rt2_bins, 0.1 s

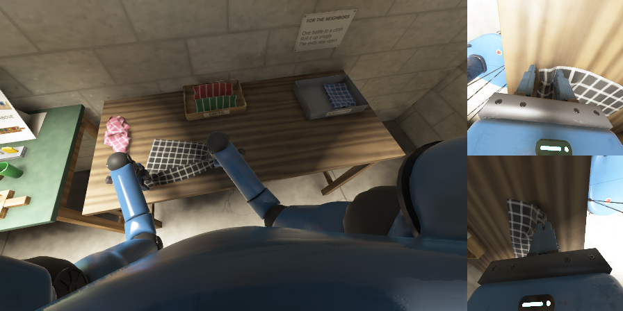R 472 -25 99, 18 0 -98, -98 3 -18, 3. L 462 332 24, 0 0 -100, 100 -1 0, 39. Base. Camera 94 -12 836, 47 -9 -88, -19 -98 0

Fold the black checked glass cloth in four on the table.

0 128 128 128 128 128 128 251 128 129 135 128 128 128 150 128 128 128
